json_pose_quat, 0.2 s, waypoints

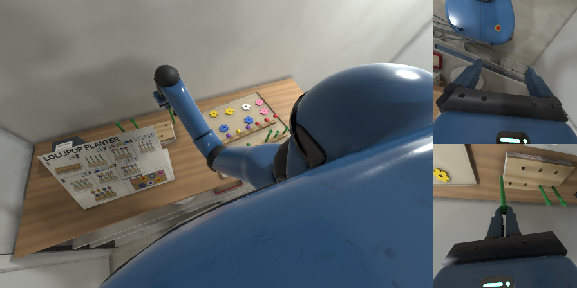R 639 -166 262, 43 2 -90, -4 100 0, 11. L 138 215 74, 0 0 -100, 0 100 0, 94. Base. Camera 85 -38 824, 41 -29 -87, -58 -82 0
{"right": {"position": [0.639, -0.166, 0.262], "rotation": [0.220, -0.022, 0.975, 0.003], "gripper": 0.011}, "left": {"position": [0.138, 0.215, 0.074], "rotation": [0.001, -0.001, -1.000, 0.000], "gripper": 0.094}, "base": [0.000, 0.000, 0.000]}

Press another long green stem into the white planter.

{"right": {"position": [0.684, -0.119, 0.254], "rotation": [0.218, -0.093, 0.971, 0.020], "gripper": 0.000}}
